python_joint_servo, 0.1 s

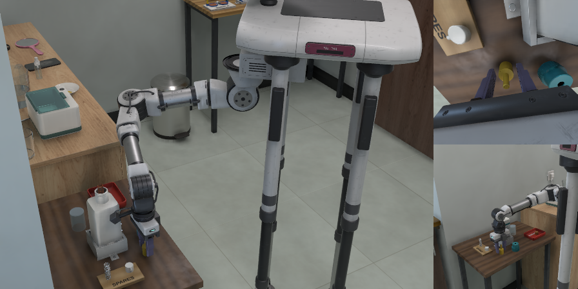R joints -11 85 -103 104 -97 79 -104, 461 431 28, 0 -1 -100, 65 -76 1, 42. Torso joints 603. Base. Camera 26 1685 1204, 15 -84 -53, -98 -18 1
arm.servo_j([-0.190, 1.491, -1.795, 1.818, -1.701, 1.381, -1.818])
arm.gripper.move(0.042)
torso.move(0.603)
base.move(0.000, 0.000, 0.000)

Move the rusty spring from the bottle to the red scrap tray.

arm.servo_j([-0.182, 1.534, -1.748, 1.841, -1.650, 1.417, -1.815])
